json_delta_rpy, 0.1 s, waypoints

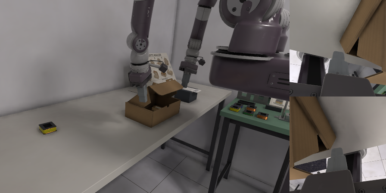R 393 -250 144, 0 26 -96, -26 -93 -25, 0. L 397 103 144, 1 -25 -97, 25 -94 24, 0. Base. Camera -34 665 379, 57 -76 -30, -78 -62 7

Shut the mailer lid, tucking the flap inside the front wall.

{"right": {"position": {"x": -59.4, "y": 32.1, "z": 15.0}, "rotation": {"roll": 6.2, "pitch": -6.8, "yaw": 1.8}}, "left": {"position": {"x": 54.1, "y": -22.0, "z": 37.5}, "rotation": {"roll": -6.2, "pitch": -2.1, "yaw": -4.3}}}
